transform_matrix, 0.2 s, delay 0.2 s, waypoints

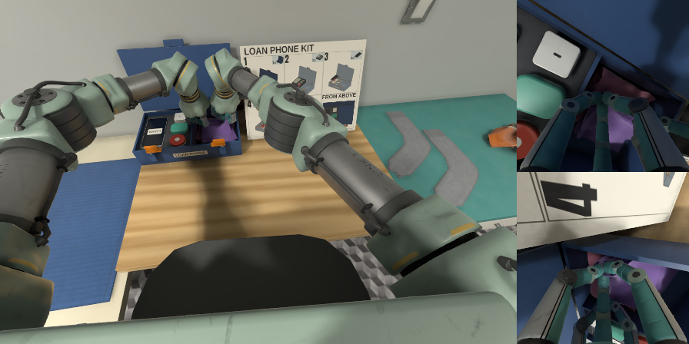R 718 73 61, 37 10 -93, -85 43 -29, 1, tips 0 -7 146, 10 3 147, -7 5 146. L 708 160 59, 37 1 -93, 84 -44 33, 1, tips 0 7 146, 6 -5 147, -8 -6 147. Base. Head -4 53. Camera 102 -3 543, 59 -4 -80, -7 -100 0
right matrix: -0.369 -0.854 0.367 0.718 -0.898 0.429 0.097 0.073 -0.241 -0.294 -0.925 0.061; gripper: 0.001; thumb: 0.000 -0.007 0.146; index: 0.010 0.003 0.147; middle: -0.007 0.005 0.146
left matrix: 0.402 0.838 0.370 0.708 0.900 -0.436 0.010 0.160 0.169 0.329 -0.929 0.059; gripper: 0.001; thumb: 0.000 0.007 0.146; index: 0.006 -0.005 0.147; middle: -0.008 -0.006 0.147
base: 0.000 0.000 0.000
head: -0.068 0.927

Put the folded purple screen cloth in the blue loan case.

right matrix: -0.370 -0.852 0.370 0.718 -0.897 0.431 0.095 0.072 -0.240 -0.297 -0.924 0.058; gripper: 0.048; thumb: 0.000 0.024 0.122; index: -0.030 -0.018 0.106; middle: 0.031 -0.018 0.106
left matrix: 0.401 0.836 0.375 0.709 0.900 -0.437 0.011 0.159 0.173 0.333 -0.927 0.059; gripper: 0.049; thumb: 0.000 -0.025 0.121; index: -0.032 0.019 0.105; middle: 0.030 0.017 0.106
head: -0.070 0.927
